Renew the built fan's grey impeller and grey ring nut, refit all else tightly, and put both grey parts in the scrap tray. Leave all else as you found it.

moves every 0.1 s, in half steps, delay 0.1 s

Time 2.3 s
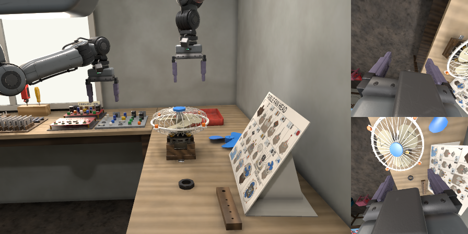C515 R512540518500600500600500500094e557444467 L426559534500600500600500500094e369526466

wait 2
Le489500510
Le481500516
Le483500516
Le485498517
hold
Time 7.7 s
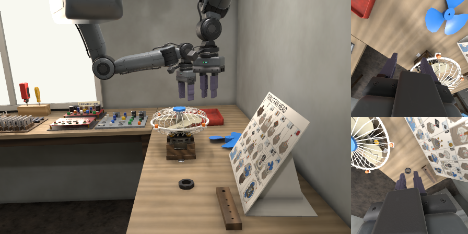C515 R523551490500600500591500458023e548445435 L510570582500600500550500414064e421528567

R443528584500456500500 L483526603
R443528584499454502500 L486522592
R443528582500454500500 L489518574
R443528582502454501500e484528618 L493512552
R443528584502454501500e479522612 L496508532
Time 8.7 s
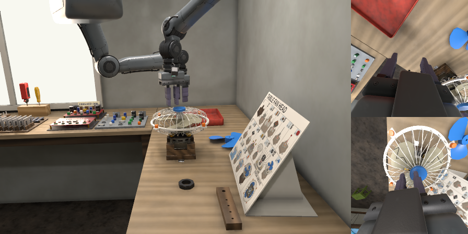C515 R492566537500600500591500542023e537459498 L505577610500600500550500414064e423527571

R450528574502460501500e445514575
R457526563502466501500e449516561
R466526549500474500500
R479524532500484500500
R490520516502492501500e486524505
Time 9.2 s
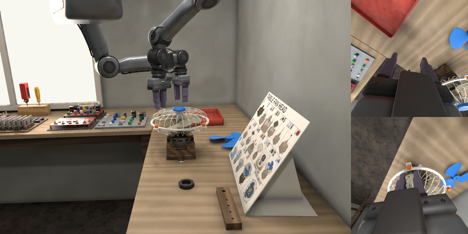C515 R480574554500600500572500569023e525464513 L505577610500600500550500414064e423527571

R497514503e498526493
R501508498500500500500e500520492
R500504500e502512494
hold
hold
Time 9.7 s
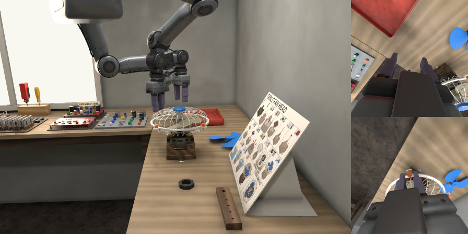C515 R479577555500600500571500571023e524469511 L505577610500600500550500414064e423527571

hold
hold
R501510498
R501518496501498498500
R499520498
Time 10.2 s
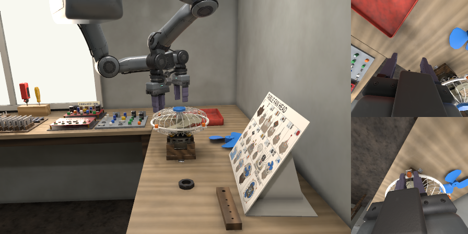C515 R479579554500600500570500571023e524470511 L505577610500600500550500414064e423527571

R500520500
R500514500
R500508500
hold
hold
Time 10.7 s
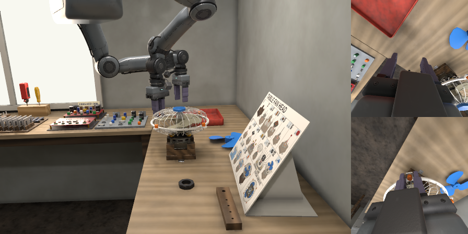C515 R479582554500600500570500571023e523472511 L505577610500600500550500414064e423527571

R500500500500500500477
hold
hold
hold
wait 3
R500502500505500505500
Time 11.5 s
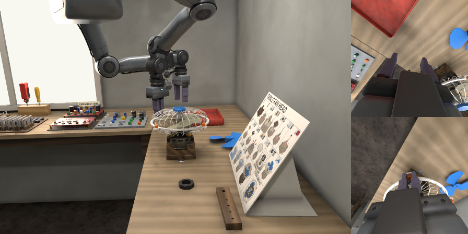C515 R479582554500600500570500571012e523472512 L505577610500600500550500414064e423527571

R500502500508500508500
R501502498507500506500
R501502498
hold
hold
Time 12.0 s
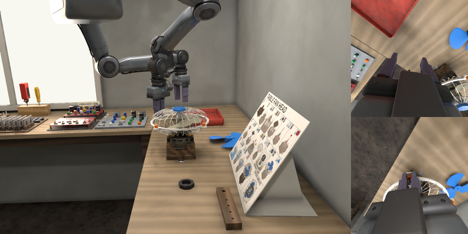C515 R479582555496600504570499571012e526472508 L505577610500600500550500414064e423527571

R501498498495500497500
R501490498492500492500
R500480500493500494500
R502472501
R502464499
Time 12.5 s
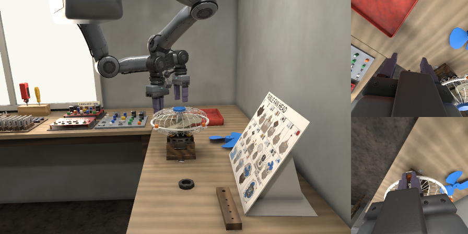C515 R479579554500600500570500571012e524469511 L505577610500600500550500414064e423527571

R503458490
R511452468500504500500e528466480
R522454442500506500500e543462462
R532466417498506499500
R536480404498508499500
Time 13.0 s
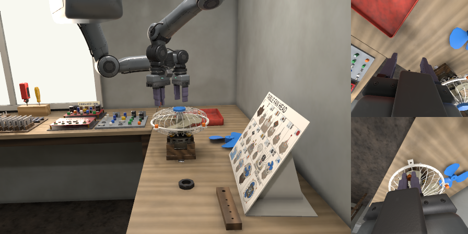C515 R482567545500600501572499569012e534461503 L505577610500600500550500414064e423527571

R537490398500510500500
R537498398500510500500
R537504398500508500500e540490411
R537508398500508500500e536490404
R539516399499508502500e527502391
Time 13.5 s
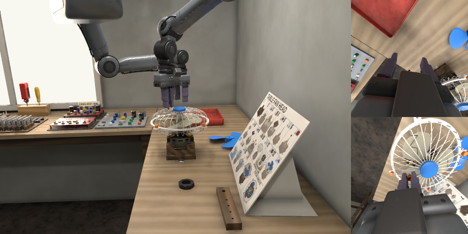C515 R493565517501600501578499563012e546459478 L505577610500600500550500414064e423527571

R537524400498508501500e522522369
R536530402498508499500e508538353
R536534402501510498500e490534349
R536536402500510500500e475528343
R536536402500508500500e459522342
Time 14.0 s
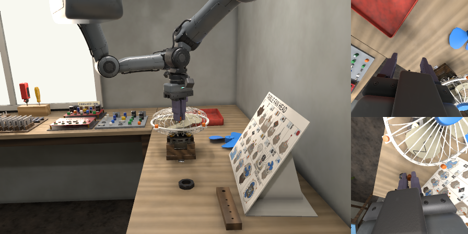C515 R503573490500600500583500556012e546466438 L505577610500600500550500414064e423527571

R536536402500508500500e449508356
R536536402500508500500
R538536404501508498500e443486386
R538534404501508498500
R536534402500508500500
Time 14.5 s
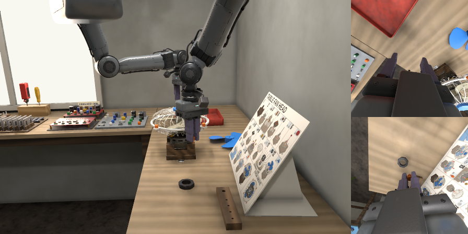C515 R513583463500600500587500549012e532465405 L505577610500600500550500414064e423527571

R536536404500508500500
R536536404500508500500
R536536402500508500500
R536534402500508500500
R536534404501508498500
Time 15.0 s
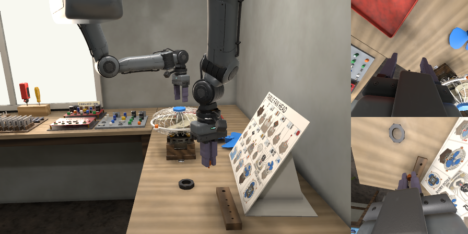C515 R523593436500600499591500542012e522460392 L505577610500600500550500414064e423527571

R535534408501510498500
R533534414500508500500
R528534425500506500500
R522532440500506500500
R514528462
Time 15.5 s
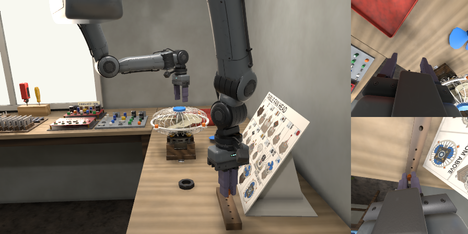C515 R532602413500600500593500536012e520461391 L505577610500600500550500414064e423527571

R507522481
R502516494
R501508498e496510499
R500504500
hold
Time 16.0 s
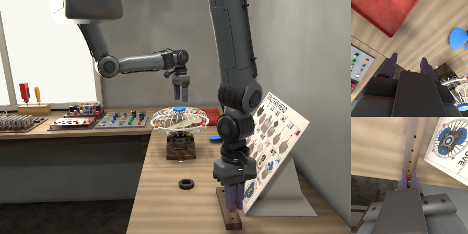C515 R533607409500600500594500535012e520464392 L505577610500600500550500414064e423527571

hold
hold
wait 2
R499504502
R498510501
R496512501
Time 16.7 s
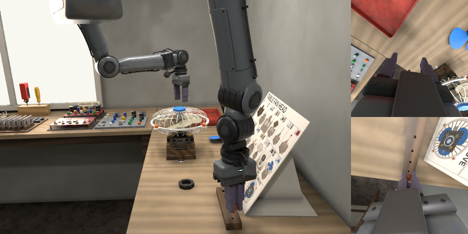C515 R533608409500600500594500535012e520465393 L505577610500600500550500414064e423527571

R498510501
R499510502
R500510500
R500510500
R500510500
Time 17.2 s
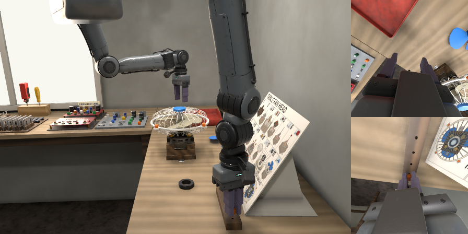C515 R533611410500600500594500535012e521468394 L505577610500600500550500414064e423527571

R500510500
R498510499
R500510500
R500510500
R501508502
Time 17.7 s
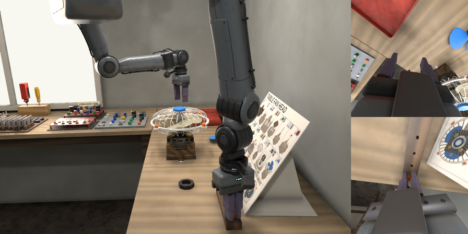C515 R533613410500600500594500535012e522470396 L505577610500600500550500414064e423527571

R499504502
hold
hold
R500500500500500500510
R500500500500500500508
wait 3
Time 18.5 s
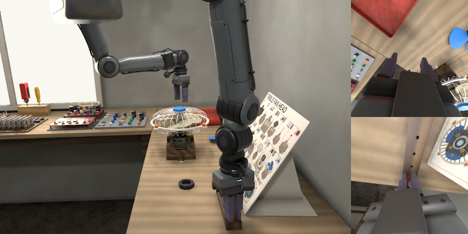C515 R533614410500600500594500535022e522470396 L505577610500600500550500414064e423527571

hold
R500498500
R500488500
R501476504
R508464517500494500500
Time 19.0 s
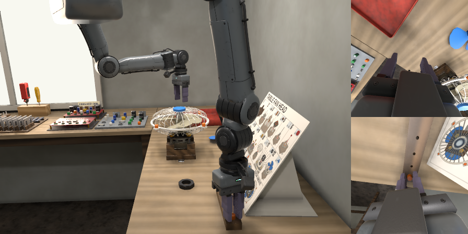C515 R533612410500600500594500535020e521468395 L505577610500600500550500414064e423527571

R516458535500486500503
R526456559502478501500
R531454578500470500500
R534454590500466500500
R533456594499464502500
